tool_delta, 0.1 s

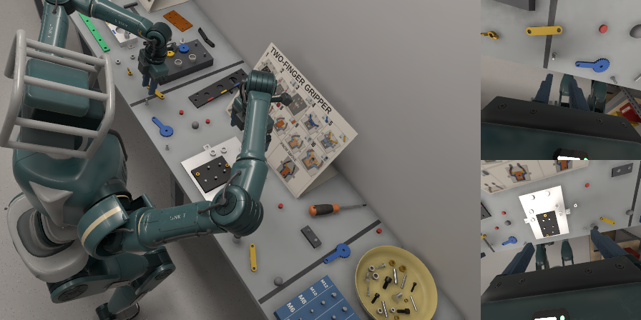R 137 910 651, 0 100 0, 57 0 -82, 110. L -167 1082 949, -19 97 -13, 57 0 -82, 32. Base. Camera 1995, 11 84 53, 99 -13 0

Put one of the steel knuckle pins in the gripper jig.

R500500500 L506484538501494500488 B500500500
